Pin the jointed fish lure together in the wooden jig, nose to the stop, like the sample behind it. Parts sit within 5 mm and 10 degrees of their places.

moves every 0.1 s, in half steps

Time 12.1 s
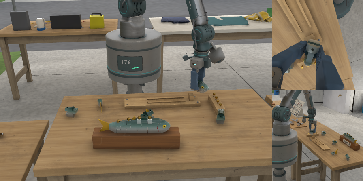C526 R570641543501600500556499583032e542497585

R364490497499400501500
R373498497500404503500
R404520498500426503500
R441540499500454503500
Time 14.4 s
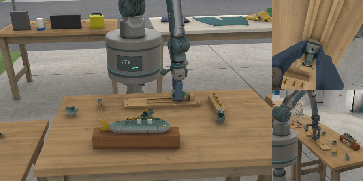C526 R546653542500600500493500600032e531500575

hold
hold
R500500503501500499513
hold
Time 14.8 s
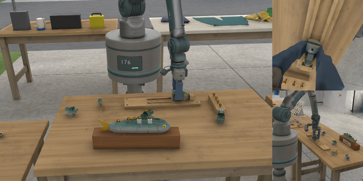C526 R547653542501600500493500600032e531501575

hold
hold
hold
hold
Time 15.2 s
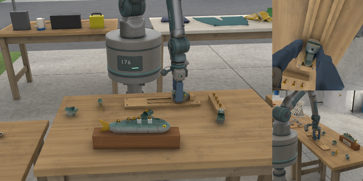C526 R547654542501600500493500600045e531501575

R499496501
R499494501
R498482504
R497464508
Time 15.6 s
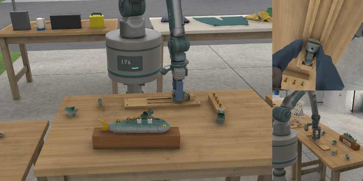C526 R547652542501600500493500600045e530500575

R498430507
R503404500500506500505
R526410472500534500500
R554434443501566501500
